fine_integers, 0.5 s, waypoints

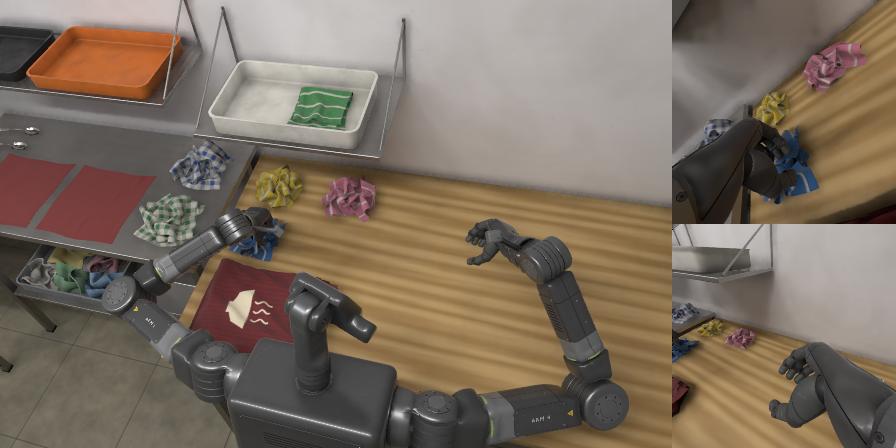R 470 -239 248, 0 58 -82, 99 10 7, 40, tips 15 19 124, 21 74 125, 4 74 125, -12 74 122, -28 76 110. L 527 312 75, 6 5 -100, -99 -9 -6, 22, tips 15 -29 124, 21 -66 125, 4 -67 125, -13 -68 122, -28 -70 110. Base. Camera -301 -256 1293, 58 25 -78, 27 -96 -10
46981,-23898,24819,-17633,-19950,-6334,3974,1458,1929,12383,2118,7413,12529,413,7392,12493,-1227,7417,12177,-2769,7611,10958,52687,31239,7540,-22669,20660,-165,2246,1534,-2878,12361,2113,-6584,12495,419,-6665,12500,-1280,-6765,12173,-2797,-6982,10957,0,0,0

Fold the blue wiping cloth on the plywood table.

46996,-23903,24798,-17629,-19944,-6331,3970,1472,1967,12385,2114,7418,12527,416,7337,12489,-1222,7360,12173,-2761,7570,10957,53099,31707,2487,-22503,20514,131,2550,1549,-2609,12456,2113,-6688,12583,419,-6661,12589,-1283,-6757,12176,-2793,-6945,10956,14,16,-1
